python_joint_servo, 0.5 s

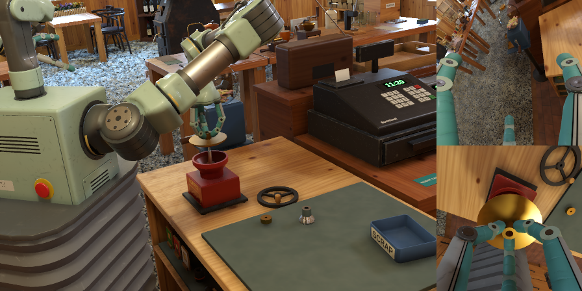R joints -50 140 51 116 -90 82 -1, 434 -219 1092, 0 0 -100, -79 -62 0, 15, tips 0 -15 146, 14 8 146, -14 8 146. L joints 96 68 -44 144 -130 104 -73, 419 239 1302, 82 -29 -50, -39 -91 -11, 142, tips 0 82 147, 71 -41 147, -71 -41 147. Torso joints 418. Base. Camera -832 -774 1590, 86 36 -36, 35 -93 -10
right.servo_j([-0.868, 2.436, 0.890, 2.021, -1.572, 1.431, -0.018])
right.gripper.move(0.015)
right.move_thumb(0.000, -0.015, 0.146)
right.move_index(0.014, 0.008, 0.146)
right.move_middle(-0.014, 0.008, 0.146)
left.servo_j([1.680, 1.181, -0.761, 2.512, -2.271, 1.823, -1.267])
left.gripper.move(0.142)
left.move_thumb(0.000, 0.082, 0.147)
left.move_index(0.071, -0.041, 0.147)
left.move_middle(-0.071, -0.041, 0.147)
torso.move(0.418)
base.move(0.000, 0.000, 0.000)

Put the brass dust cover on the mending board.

right.servo_j([-0.853, 2.438, 0.891, 2.014, -1.559, 1.445, -0.035])
right.gripper.move(0.000)
right.move_thumb(0.000, -0.002, 0.140)
right.move_index(-0.002, -0.001, 0.137)
right.move_middle(0.003, -0.001, 0.137)
